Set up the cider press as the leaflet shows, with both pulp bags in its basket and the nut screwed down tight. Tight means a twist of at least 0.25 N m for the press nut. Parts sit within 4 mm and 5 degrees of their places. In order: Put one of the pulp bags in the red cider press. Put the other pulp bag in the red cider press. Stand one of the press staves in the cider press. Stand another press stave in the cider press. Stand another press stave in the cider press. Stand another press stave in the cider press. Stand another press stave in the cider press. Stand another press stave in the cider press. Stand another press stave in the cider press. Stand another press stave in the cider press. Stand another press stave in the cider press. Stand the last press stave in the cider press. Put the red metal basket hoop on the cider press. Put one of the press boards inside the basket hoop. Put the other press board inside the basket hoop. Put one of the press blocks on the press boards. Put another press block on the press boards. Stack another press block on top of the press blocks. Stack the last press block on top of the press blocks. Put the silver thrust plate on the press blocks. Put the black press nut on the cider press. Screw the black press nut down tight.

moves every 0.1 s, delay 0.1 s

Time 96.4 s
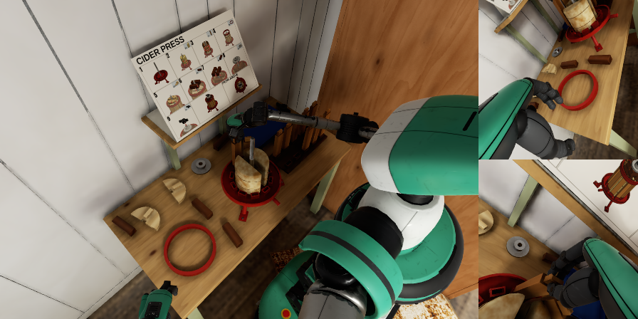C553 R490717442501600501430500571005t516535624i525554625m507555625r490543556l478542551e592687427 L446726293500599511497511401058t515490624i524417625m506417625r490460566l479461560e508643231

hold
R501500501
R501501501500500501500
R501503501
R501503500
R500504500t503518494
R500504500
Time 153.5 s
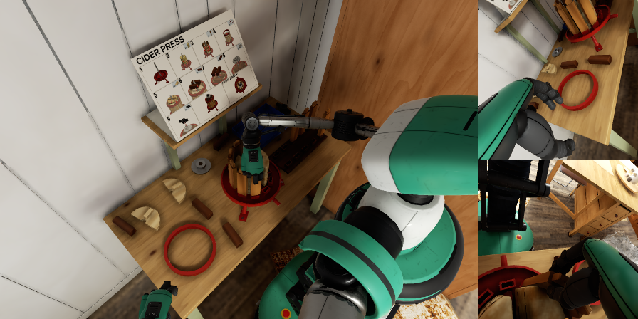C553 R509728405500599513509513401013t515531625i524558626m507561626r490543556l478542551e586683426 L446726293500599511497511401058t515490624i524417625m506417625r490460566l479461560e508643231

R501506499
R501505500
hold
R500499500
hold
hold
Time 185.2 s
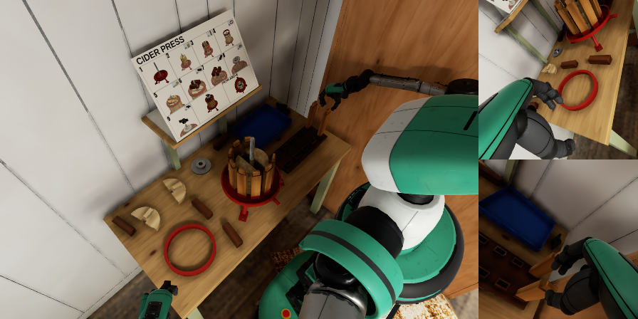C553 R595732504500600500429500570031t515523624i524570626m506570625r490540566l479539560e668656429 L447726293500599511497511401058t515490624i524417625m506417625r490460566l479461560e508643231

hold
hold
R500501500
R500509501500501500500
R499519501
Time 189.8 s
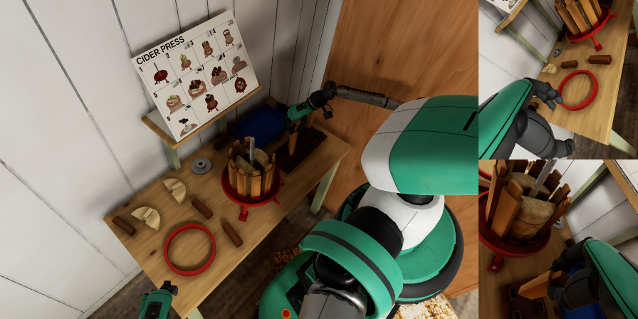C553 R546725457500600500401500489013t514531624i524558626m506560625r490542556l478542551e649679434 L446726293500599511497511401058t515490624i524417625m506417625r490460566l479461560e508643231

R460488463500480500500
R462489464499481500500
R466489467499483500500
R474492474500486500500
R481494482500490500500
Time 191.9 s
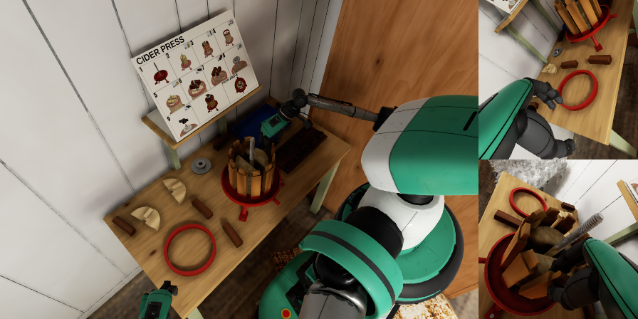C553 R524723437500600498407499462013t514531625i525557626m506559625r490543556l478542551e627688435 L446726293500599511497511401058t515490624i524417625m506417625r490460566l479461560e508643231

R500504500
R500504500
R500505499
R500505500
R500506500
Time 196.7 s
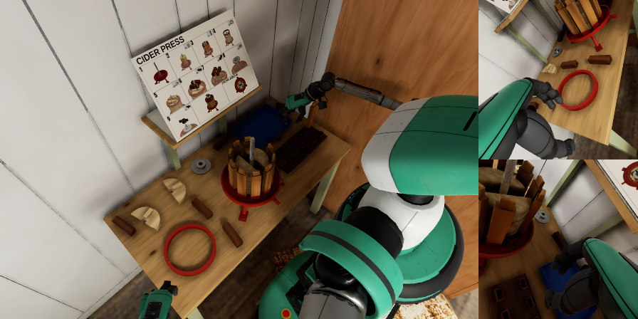C553 R551723475499600499401500517032t515523624i524570626m507570625r490540566l479539559e650678434 L446726293500599511497511401058t515490624i524417625m506417625r490460566l479461560e508643231

R534511545501520500500
R533510545501520500500e508492500
R532509545501520499500
R532509545501520499500
R532509544501519500500
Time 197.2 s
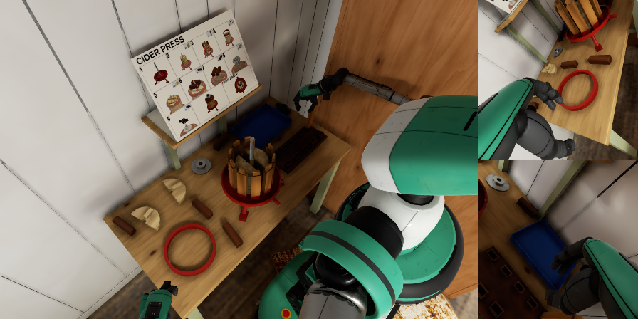C553 R568729498500600499413500550032t515523624i524570626m507570625r490540566l479539559e654676433 L447726293500599511497511401058t515490624i524417625m506417625r490460566l479461560e508643231

R531508542501517500500
R528507537500514500500
R522505528500510500500
R514503518501506500500
R507500509501503499500
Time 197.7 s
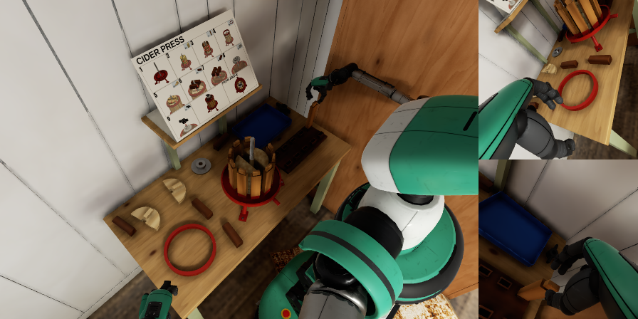C553 R583733517499600499429500570032t515523624i524570626m507570625r490540566l479539559e651677434 L446726293500599511497511401058t515490624i524417625m506417625r490460566l479461560e508643231

R502500502
hold
hold
R498508500500499501500
R497517500
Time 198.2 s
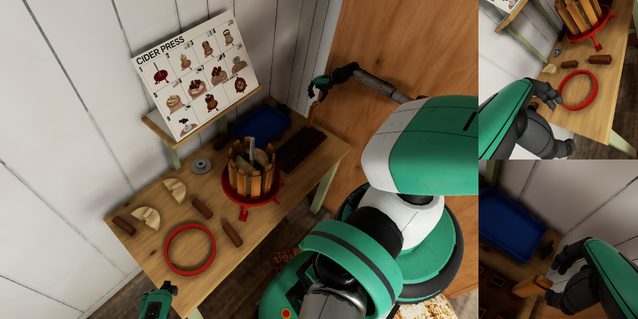C553 R583733518500600500429500571032t515523624i524570626m507570625r490540566l479539559e650677434 L446726293500599511497511401058t515490624i524417625m506417625r490460566l479461560e508643231

R497524499
R499524500
R499523500
R500519500
R500511499
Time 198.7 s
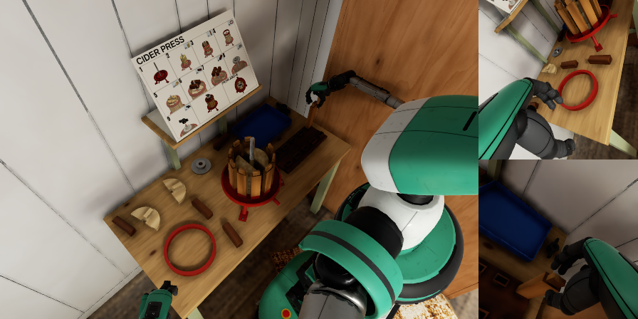C553 R582744518499600499429500570032t515523624i524570626m507570625r490540566l479539559e647682434 L446726293500599511497511401058t515490624i524417625m506417625r490460566l479461560e508643231

hold
hold
hold
Rt500502500i500495499m499497500
Rt500504500i500493499m499495500
Rt500504500m500495500
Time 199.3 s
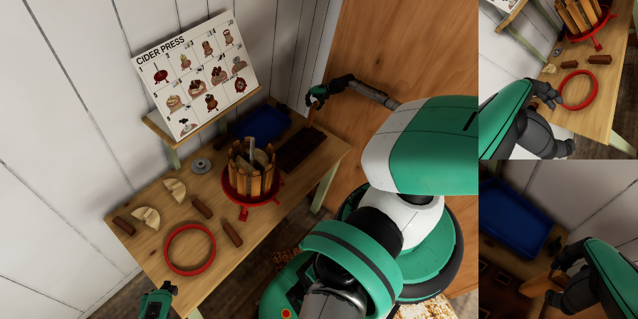C553 R582746518499600499429500570029t515524624i524568625m506568625r490540566l479539559e647682433 L446726293500599511497511401058t515490624i524417625m506417625r490460566l479461560e508643231

Rt500504500i500496500m500495500
Rt500504500i500496500m500495500
Ri500496500m500495500
Rt500504500i500496500m500495500
Rt500499500i499500500m500494500
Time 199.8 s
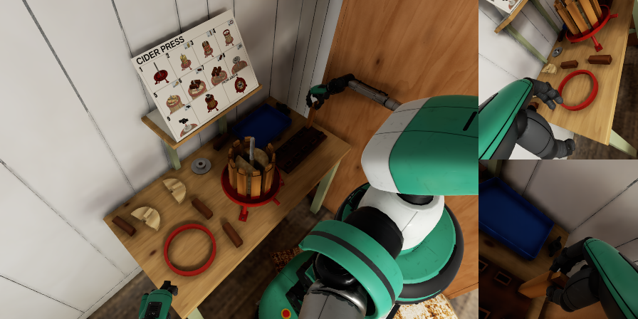C553 R582746518499600499429500570017t515529624i524561625m506561626r490540566l479539559e647682433 L446726293500599511497511401058t515490624i524417625m506417625r490460566l479461560e508643231

Rt500503499i499499500m500498499
Rt501510497i499496498m500497497r500500498l500500498
Rt502518495i499493498m500495497r500500497
Rt502517495m499493497l501500497
Rt501516495i499493498m499492497r500500497
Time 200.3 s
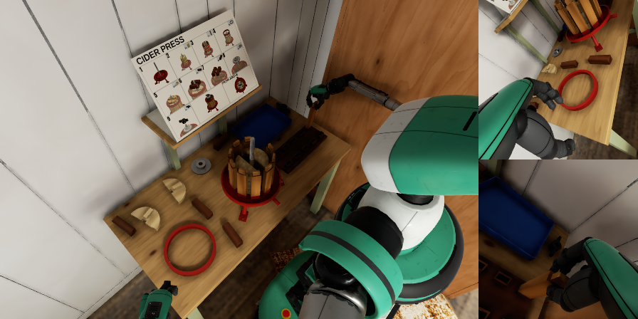C553 R582746518499600499429500570014t515531624i524560625m507560625r490540564l479539558e647682433 L446726293500599511497511401058t515490624i524417625m506417625r490460566l479461560e508643231

Ri499491497r500500497l501501498
Rl500500498
Rr500500497l500500498
hold
R500498500i498492497r500500497l500501498
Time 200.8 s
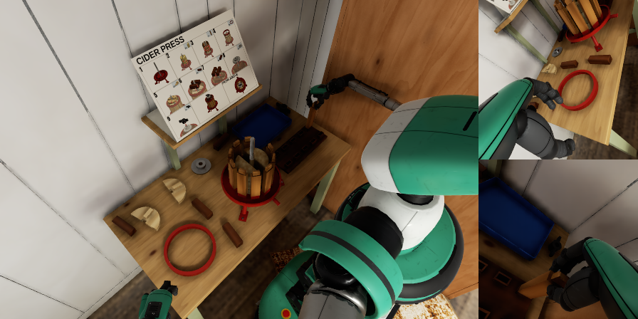C553 R582746518499600499429500570013t515531624i524559625m506559625r491540560l479539554e647682433 L446726293500599511497511401058t515490624i524417625m506417625r490460566l479461560e508643231

R500491500
R500483500
R499478499500499501500r499501499l500501498
R497478497500498501500
R493481493500494500500
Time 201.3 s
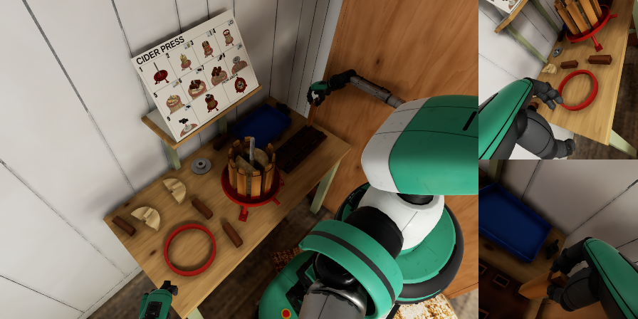C553 R582738517498600500428499569013t515531624i523559625m506559625r490541557l479541551e649680434 L446726293500599511497511401058t515490624i524417625m506417625r490460566l479461560e508643231

R488485487500490500500r500501499l500501499
R481489481500485500500
R478492476500482500500
R475493474500480500500r500502499
R475495473499479500500e494500502
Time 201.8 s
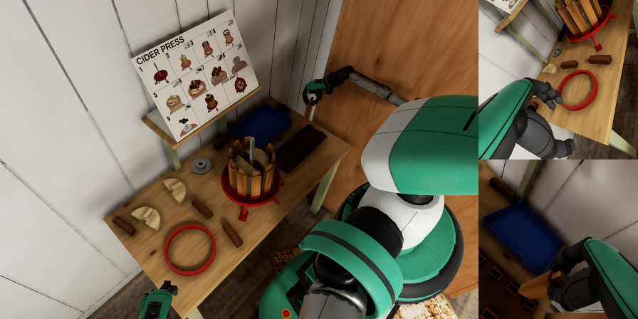C553 R572733508499600500412499548013t515531624i523559625m506559625r490542556l478542551e649679434 L446726293500599511497511401058t515490624i524417625m506417625r490460566l479461560e508643231

R475495473499479500500
R475496474500480500500
R475496474500480500500
R475495473499480500500
R474494473499479500500
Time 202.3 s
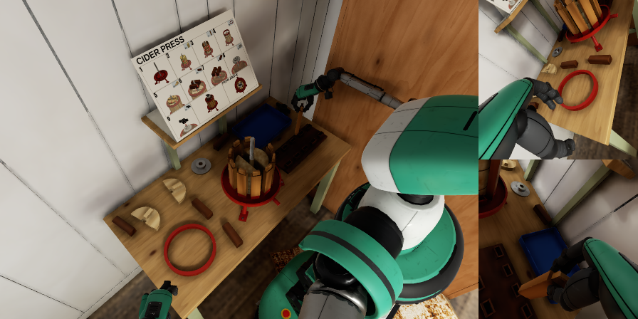C553 R558730493499600499401499510013t515531624i523559625m506559625r490543556l478542550e644681435 L446726293500599511497511401058t515490624i524417625m506417625r490460566l479461560e508643231

R475494473500479500500
R475494474500480500500
R475494474500480500500
R474493474500480500500
R475492473500479500500
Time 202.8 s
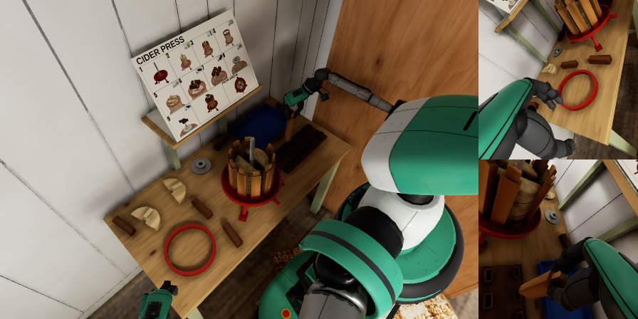C553 R547728481499600500403499478013t515531624i523559625m506559625r490543556l478542550e635683436 L446726293500599511497511401058t515490624i524417625m506417625r490460566l479461560e508643231

R475492473499479500500
R475492473499480500500
R475492474500480500500
R475491474500480500500
R475491474500480500500
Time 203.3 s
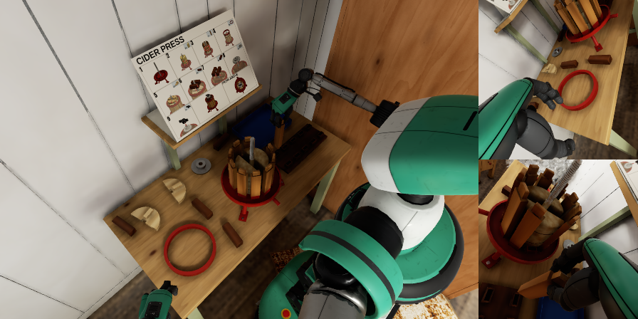C553 R534724467499600500417499444013t515531624i523559625m506559625r490543556l478542550e621683437 L446726293500599511497511401058t515490624i524417625m506417625r490460566l479461560e508643231

R475492473500480500500
R475492473500480500500
R475492473500480500500
R476492475500480500500
R478493477500482500500
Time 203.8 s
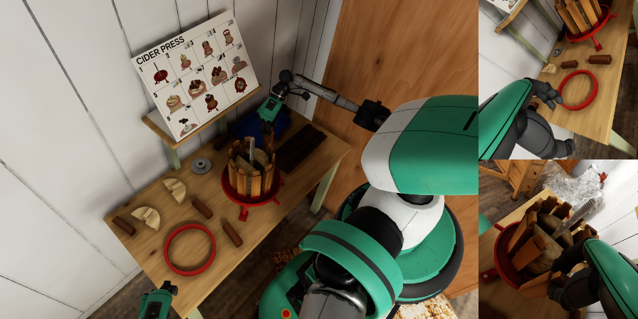C553 R521720453499600500442500419013t515531624i523559625m506559625r490543556l478542550e605681436 L446726293500599511497511401058t515490624i524417625m506417625r490460566l479461560e508643231

R483494482500486500500
R488495487500491500500
R494497494500495500500
hold
hold
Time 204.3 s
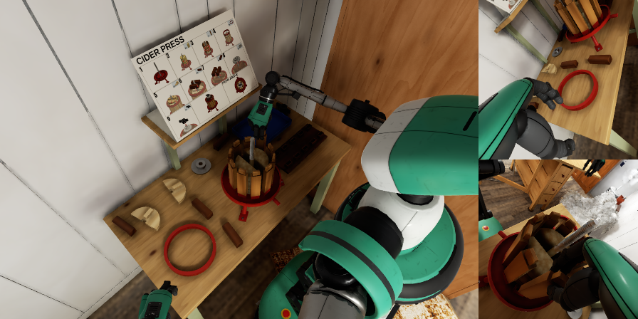C553 R516718448500600500455500411013t515531624i523559625m506559625r490543556l478542550e597679434 L446726293500599511497511401058t515490624i524417625m506417625r490460566l479461560e508643231

hold
R499506495500499500500
R498512491500498499500e499502499
R498511492
hold
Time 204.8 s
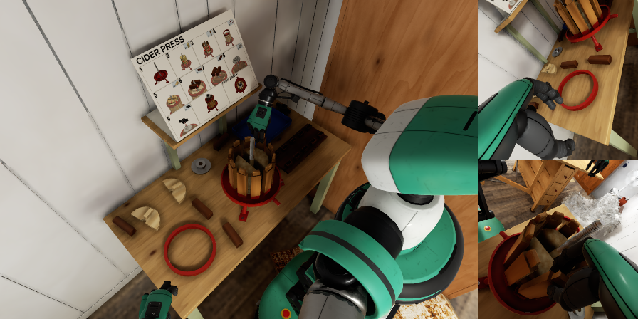C553 R515721445501600500456500410013t515531624i523559625m506559625r490543556l478542550e597680434 L446726293500599511497511401058t515490624i524417625m506417625r490460566l479461560e508643231

hold
hold
hold
R500500500499499500500
R500501500
R500502500
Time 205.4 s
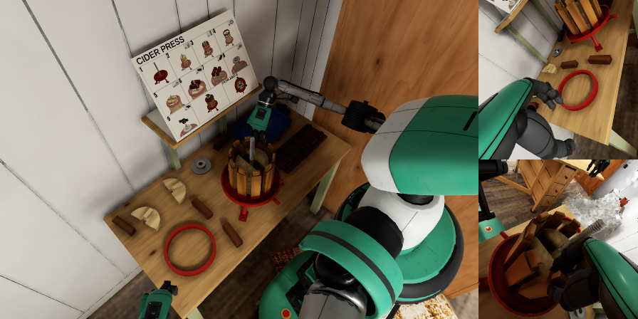C553 R515722445500600499457499410013t515531624i523559625m506559625r490543556l478542550e596680434 L446726293500599511497511401058t515490624i524417625m506417625r490460566l479461560e508643231

R500503500
R500503500
R500504499
R500505499
R500506500
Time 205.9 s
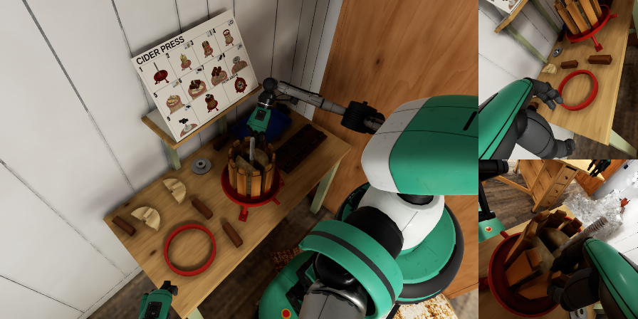C553 R515724445501600499457499410013t515531624i523559625m506559625r490543556l478542550e596681433 L446726293500599511497511401058t515490624i524417625m506417625r490460566l479461560e508643231

R500505500
R501505500
R500505500
R500505500
R500505499
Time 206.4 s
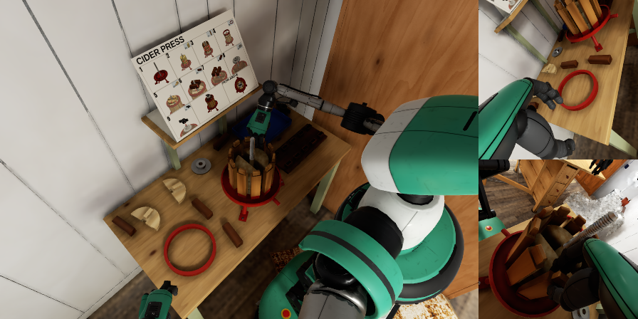C553 R515727445501600499457499410013t515531624i523559625m506559625r490543556l478542550e596681433 L446726293500599511497511401058t515490624i524417625m506417625r490460566l479461560e508643231

R500504500
R500502500
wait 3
Lt500501500i499499500
Lt500505501i498493501m499510497
Lt500513501i495485501m499529481
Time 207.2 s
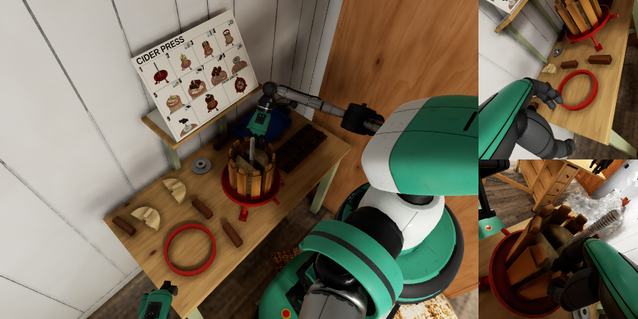C553 R515728445500600499457499410013t515531624i523559625m506559625r490543556l478542550e596682433 L447726293500599511497511401059t515491625i523415626m506419624r490460566l479461560e508643231

Lt500519499i494481498m500536462
Lt500517498i493486497m501527459
hold
Lm501503489
Lm500501494
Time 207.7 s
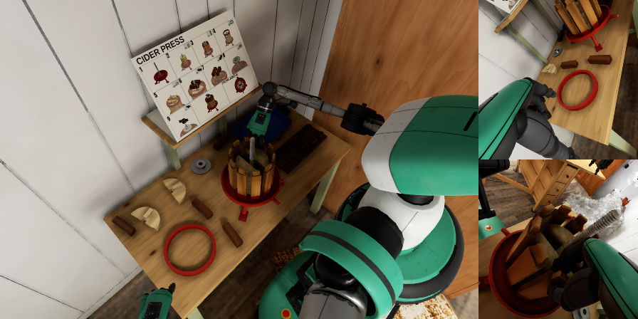C553 R515728445500600499457499410013t515531624i523559625m506559625r490543556l478542550e596682433 L447726293500599511497511401071t515512623i515395624m506457579r490460566l479461560e508643231

Lm500500495
R500500500
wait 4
R500500500
hold
hold
Rt500511497i499494498m500494497
Rt500503499i500498499m500498499
Rt500499500i500501500m500501500
Rt500499500i500502500m500502500
Rt500499500i500502500m500502500
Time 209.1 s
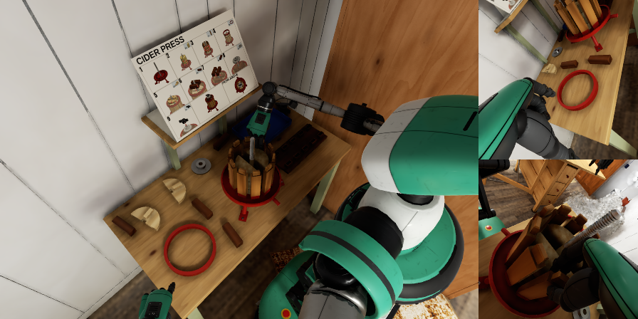C553 R515728445500600499457499410017t515529624i524562625m506561625r490543556l478542550e596682433 L446726293500599511497511401071t515512623i515394624m506457574r490460566l479461560e508643231

Rt500498500i500502500m500503500
Rt500494500i500507500m500508500r500499502l500499501
Rt500494500i500507500m500508500r500498504l500499503
Rt500497500r500497505l501498506
Ri500503500r500499506l500499504
R500498500
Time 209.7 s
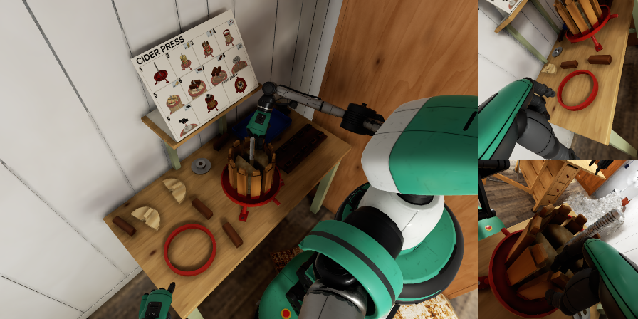C553 R515728445500600499457499410031t515524624i524569625m506570625r490540560l478540555e596682433 L446726293500599511497511401071t515512623i515394624m506457574r490460566l479461560e508643231

R500494500r500500504l500500502
R501487500
R501478501r500500502
R500468501l500500502
R500460500r500500501
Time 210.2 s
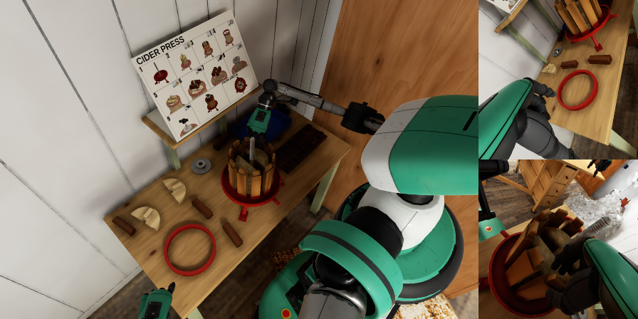C553 R515721445500600499457499410031t515524624i524570625m506570625r490541565l478540557e596679434 L446726293500599511497511401071t515512623i515394624m506457574r490460566l479461560e508643231

R500455500
R500455500
R500458500l501499501
R500467500
R500476500
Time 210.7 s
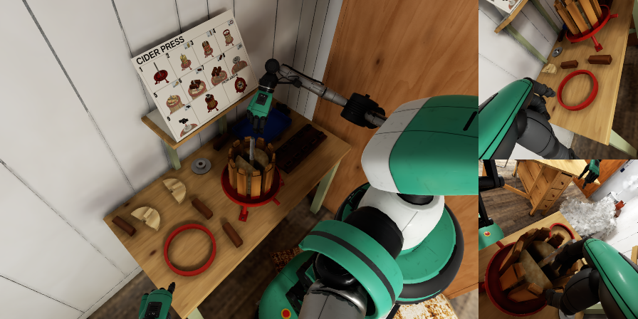C553 R515700445500600499457499410031t515524624i524570625m506570625r490540566l478539559e595672436 L446726293500599511497511401071t515512623i515394624m506457574r490460566l479461560e508643231

R500487500
hold
hold
hold
Rt500498501i500502501m500499499
Rt500490502i498512503m499489492
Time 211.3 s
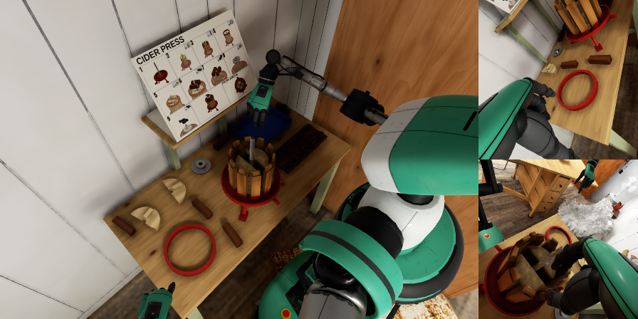C553 R515695445501600499457499410032t515523625i524571626m506569625r490540566l479539560e594671436 L446726293500599511497511401071t515512623i515394624m506457574r490460566l479461560e508643231

Rt500478502i496524502m499476475
Rt501470499i496530498m500477461
Rt500473497i494523496m501488462
Ri495513497
Rt500493498m501499490
